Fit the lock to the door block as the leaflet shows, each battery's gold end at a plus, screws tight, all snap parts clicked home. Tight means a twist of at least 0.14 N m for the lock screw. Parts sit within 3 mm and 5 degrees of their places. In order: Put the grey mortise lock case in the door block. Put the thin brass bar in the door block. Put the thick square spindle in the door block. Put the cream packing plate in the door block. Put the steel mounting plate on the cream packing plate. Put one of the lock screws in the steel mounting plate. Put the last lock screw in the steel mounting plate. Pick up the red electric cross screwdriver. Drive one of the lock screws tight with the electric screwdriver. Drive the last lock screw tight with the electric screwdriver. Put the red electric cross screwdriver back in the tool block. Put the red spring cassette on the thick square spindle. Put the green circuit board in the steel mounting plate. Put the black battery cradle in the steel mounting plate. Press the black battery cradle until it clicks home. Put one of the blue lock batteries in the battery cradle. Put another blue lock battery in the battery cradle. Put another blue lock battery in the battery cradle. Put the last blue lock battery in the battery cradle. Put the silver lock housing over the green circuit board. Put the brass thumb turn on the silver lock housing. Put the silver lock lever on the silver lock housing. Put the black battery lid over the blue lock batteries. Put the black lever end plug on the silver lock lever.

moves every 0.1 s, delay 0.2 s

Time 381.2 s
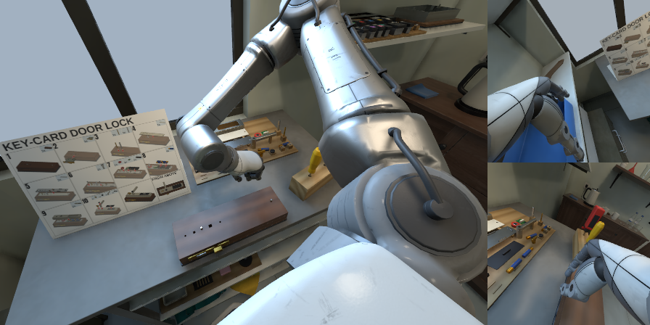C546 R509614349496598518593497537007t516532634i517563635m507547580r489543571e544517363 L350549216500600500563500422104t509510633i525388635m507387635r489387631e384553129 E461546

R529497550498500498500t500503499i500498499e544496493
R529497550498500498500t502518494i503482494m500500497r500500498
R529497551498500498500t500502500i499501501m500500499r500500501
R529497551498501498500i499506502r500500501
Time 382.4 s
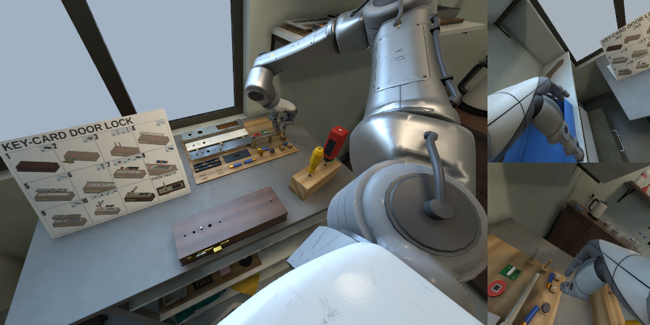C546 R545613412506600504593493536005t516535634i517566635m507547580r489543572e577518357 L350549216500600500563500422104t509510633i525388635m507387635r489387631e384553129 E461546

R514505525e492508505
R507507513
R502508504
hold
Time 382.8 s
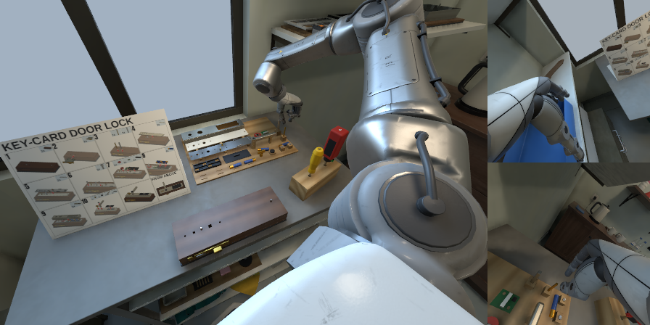C546 R551616423507600502593492536005t516535634i517566635m507547580r489543572e575521359 L350549215500600500563500422104t509510633i525388635m507387635r489387631e384553129 E461546

R499501499
hold
hold
hold
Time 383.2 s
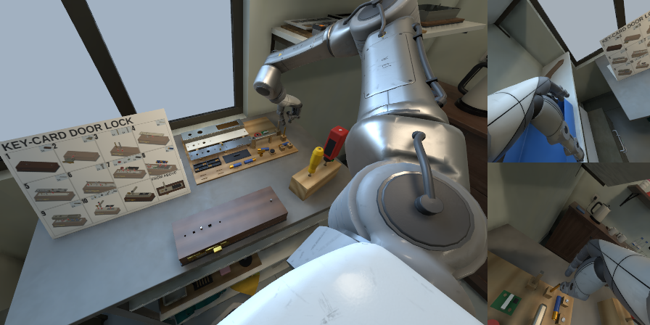C546 R551617423507600503593492536005t516535634i517566635m507547580r489543572e574522359 L350549216500600500563500422104t509510633i525388635m507387635r489387631e384553129 E461546

hold
hold
R500498499
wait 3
R501503499
R501506499500501500500
R501510499
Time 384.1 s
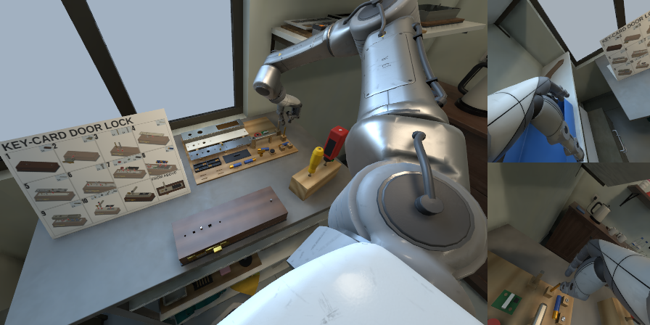C546 R551617423507600503593492536005t516535634i517566635m507547580r489543572e574522359 L350549216500600500563500422104t509510633i525388635m507387635r489387631e384553129 E461546

R500512499
R500514499
R501513499
R501510499
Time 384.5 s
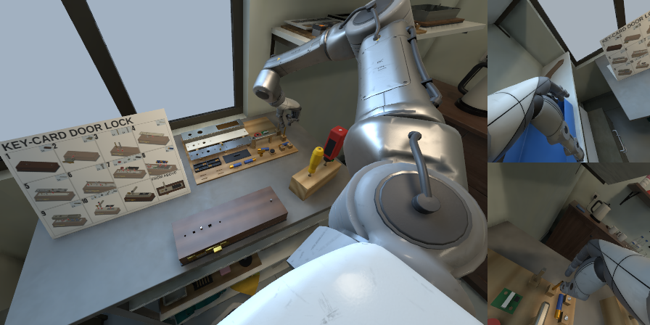C546 R551622423507600503593492536005t516535634i517566635m507547580r489543572e572525360 L350549216500600500563500422104t509510633i525388635m507387635r489387631e384553129 E461546

R501505500
hold
hold
R500499499
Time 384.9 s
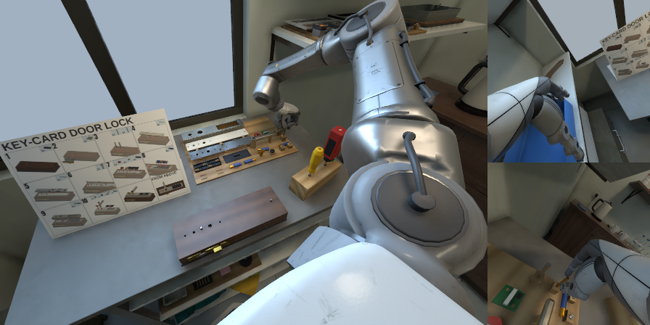C546 R551626423507600503593492536005t516535634i517566635m507547581r489543572e571526361 L350549215500600500563500422104t509510633i525388635m507387635r489387631e384553129 E461546

hold
Rt500501500i500499500
Rt501505500i500496500
Ri500496500
Rt501504500i501495500
Rt501504500i501495500
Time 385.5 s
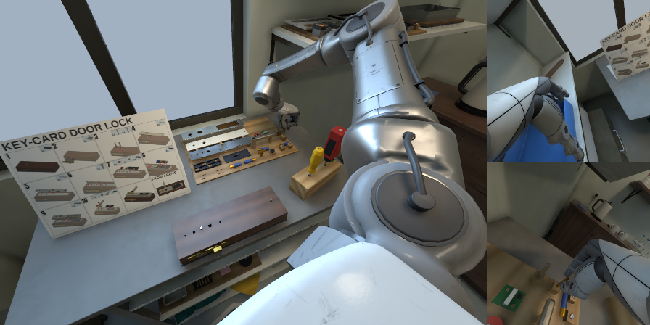C546 R551626423507600503593492536000t517539634i517563635m507547580r489543572e571526361 L350549215500600500563500422104t509510633i525388635m507387635r489387631e384553129 E461546

Rt501504500i501495500
Rt500502500i500496500
Rt500509497i501490496m500500498r500500499
Rt502519492i503480491m500500496r500500497
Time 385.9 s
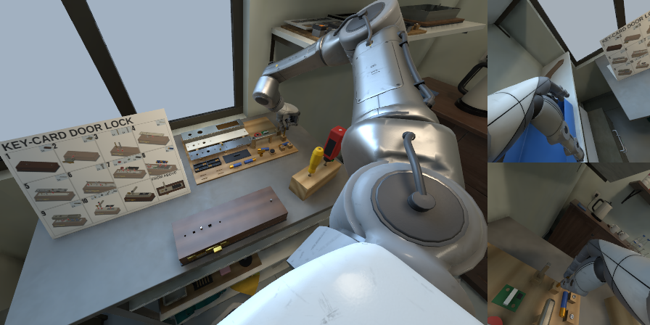C546 R551625423507600503593492536000t517541635i518560636m507547580r489543572e571526361 L350549216500600500563500422104t509510633i525388635m507387635r489387631e384553129 E461546

Rt503528487i505474486
Rt503527487m500500497r500500497
Rt503527488i505474487m500500497r500500497
Rt503526488m500500497r500500497
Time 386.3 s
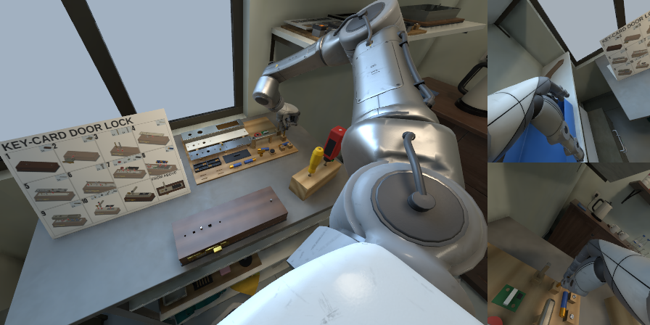C546 R551626423507600503593492536000t517543634i518558635m507547576r489543569e571526361 L350549215500600500563500422104t509510633i525388635m507387635r489387631e384553129 E461546

Rt503526489m500500497r500500497
Rt503526488m500500497r500500497
R501498499t503526488m500500497r500501497
R501493499t503526488m500500497r500501497
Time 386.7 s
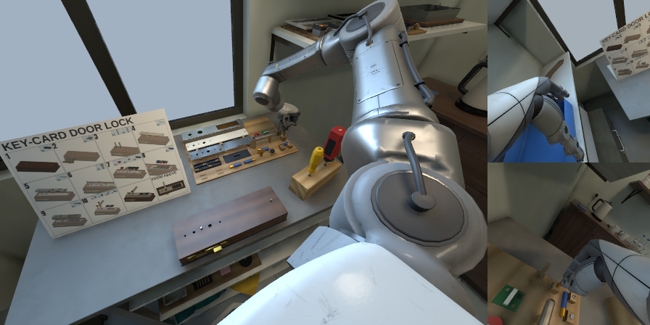C546 R551626423507600503593492536000t517543634i518558635m507547573r490544565e571526361 L350549215500600500563500422104t509510633i525388635m507387635r489387631e384553129 E461546

R501485499t503526488m500500497
R500475498t503526488m500501497r500501498
R497468494t503526488
R487470480t503526488r499502499
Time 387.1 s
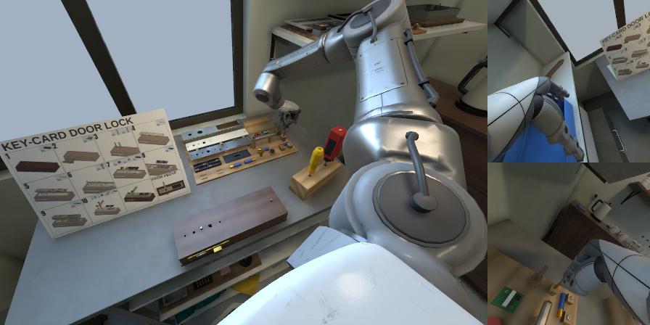C546 R551620422507600503593492536000t517543634i518558635m507548569r489545561e574523359 L350549215500600500563500422104t509510633i525388635m507387635r489387631e384553129 E461546

R477476466t503526488
R471483458t503526488e496486497
R470487456t503526488e491487499
R469491455t503526488e488490501
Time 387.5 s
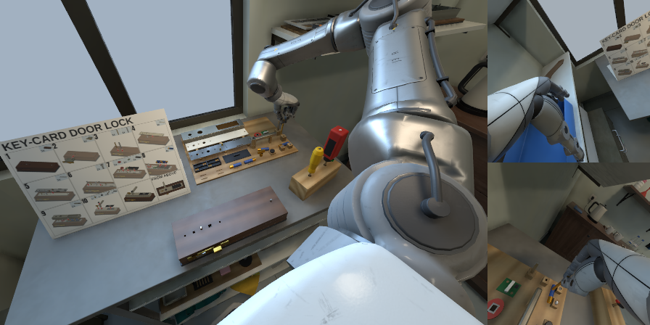C546 R543609411507600504593492536000t517543634i518558635m507549568r489547560e576517357 L350549216500600500563500422104t509510633i525388635m507387635r489387631e384553129 E461546

R470493454t503526488e486493502
R469493454t503526488e483493503
R469494454t503526488e479494504
R469495454t503526488e475495505
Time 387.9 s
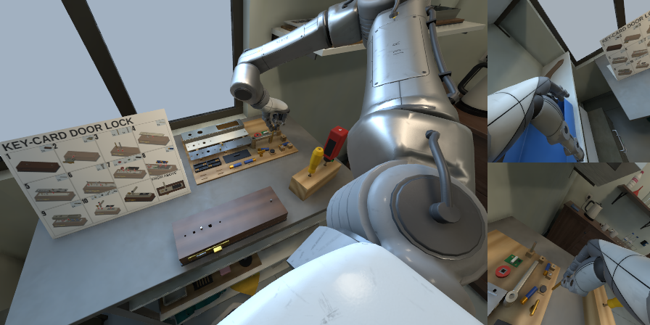C546 R530606392507600504593492536000t517543634i518558635m507549568r489547560e571513357 L350549216500600500563500422104t509510633i525388635m507387635r489387631e384553129 E461546

R469496454t503526488e472497506
R469496454t503526488e469497506
R469497454t503526488i505473486e465497505
R469498454t503526488e461497504
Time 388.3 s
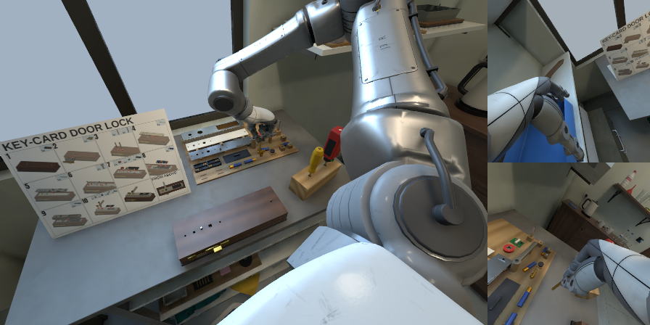C546 R517604373507600504593491536000t517543634i518558635m507549568r489547560e560511359 L350549216500600500563500422104t509510633i525388635m507387635r489387631e384553129 E461546

R469498454t503526488e459499503
R469498454t502526488e456500501
R469499454t502526488e455501500
R470500454t502526488e452502497
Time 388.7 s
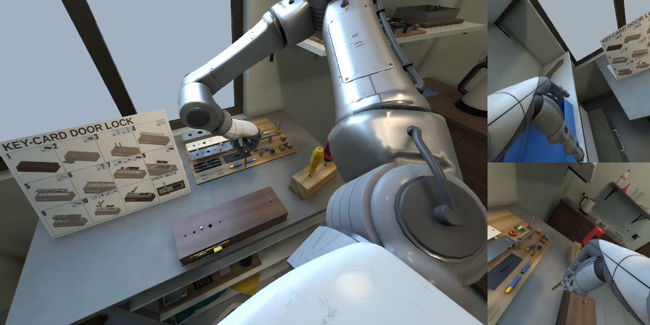C546 R503603354508600504593491536000t517543634i518558635m507549568r489547560e543510360 L350549216500600500563500422104t509510633i525388635m507387635r489387631e384553129 E461546

R470501453t502526488e450503495
R470501453t502526488e449505492
R469502454t502526488e449506489
R469504454t502526488e449508486
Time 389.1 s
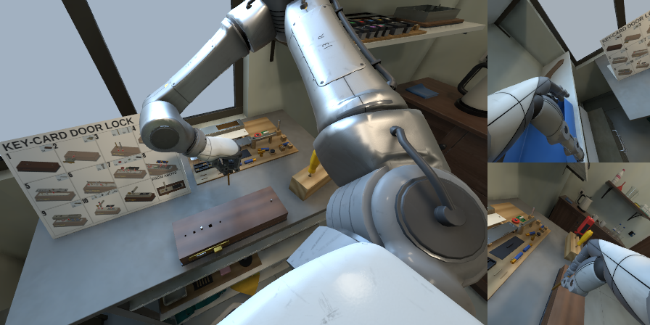C546 R490603335508600504593491536000t517543634i518558635m507549568r489547560e522511358 L350549216500600500563500422104t509510633i525388635m507387635r489387631e385553129 E461546

R469505454t502526488e449509483
R471507456t502526488e451512481
R473509459t502526488e456512481
R480512468t502526488
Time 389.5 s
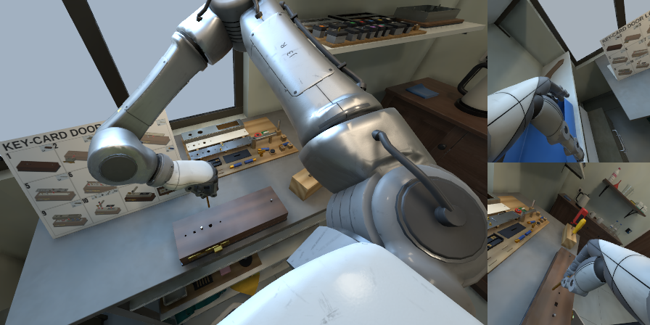C546 R477605316508600504593491536000t517543634i518558635m507549568r489547560e501514351 L350549216500600500563500422104t509510633i525388635m507387635r489387631e385553129 E461546

R487513478t502526488
R494513489t502526488
R499511496t502526488
Rt502526488
